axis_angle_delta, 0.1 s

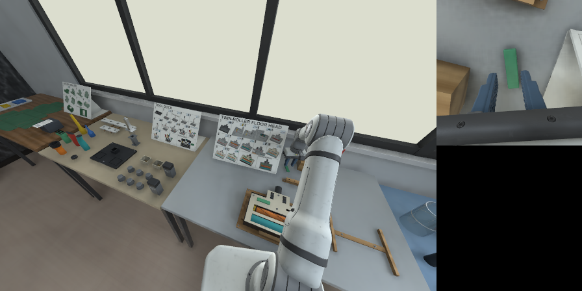R 663 -208 43, 0 0 -100, -7 100 0, 30. Base. Camera 7 160 735, 74 9 -66, 12 -99 0

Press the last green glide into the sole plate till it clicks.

position: 0.0 0.0 0.0; rotation: 0.13 -0.93 0.35 0.2
base: 0.0 0.0 0.0
